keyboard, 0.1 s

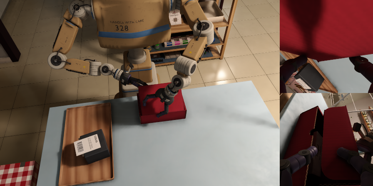R -33 942 840, 89 24 -39, 4 -89 -45, 33, tips 0 -24 146, 0 26 146. L -10 956 701, -59 81 -3, 74 51 -44, 72, tips 0 48 146, 0 -41 146. Base. Camera 1054, -5 76 65, 100 7 0

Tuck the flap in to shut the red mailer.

R> f5 w1 z4 L> d1 f1 w1 k3 x2 index 0 1 0
